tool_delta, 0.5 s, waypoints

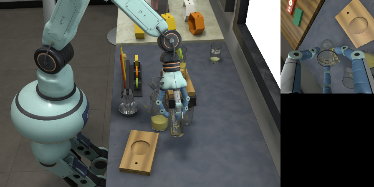R 92 822 894, 7 87 -49, -14 50 85, 45, tips 0 -30 146, 26 15 146, -27 16 146. Base. Camera 997, -2 63 78, 100 4 0

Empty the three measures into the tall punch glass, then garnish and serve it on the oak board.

R482484569459499500485t500512496i484492494m515492494 B500500500
